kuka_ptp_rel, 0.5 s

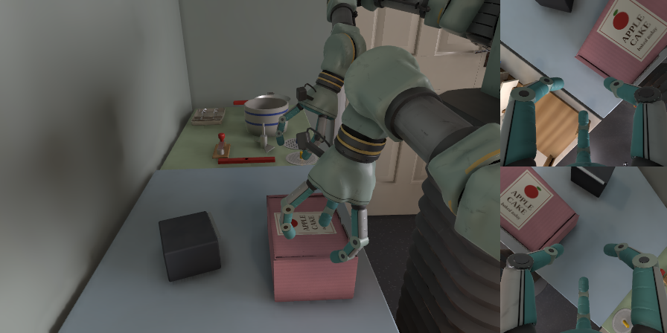R joints 114 47 -132 133 69 -58 -171, 465 -184 186, 44 20 -88, 31 -95 -6, 69, tips 0 -42 147, 37 21 146, -37 21 147. L joints 74 40 -75 123 -150 113 -73, 471 139 181, 27 -9 -96, -42 -91 -4, 69, tips 0 43 147, 36 -21 147, -36 -21 146. Torso joints 417. Base. Camera 553 559 509, 4 -90 -44, -100 -2 -5

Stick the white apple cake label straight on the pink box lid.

R: GRIP(69.7)
L: PTP_REL {A1 0.49, A2 1.06, A3 -0.71, A4 0.76, A5 -0.89, A6 0.14, A7 0.27}
L: GRIP(70.2)
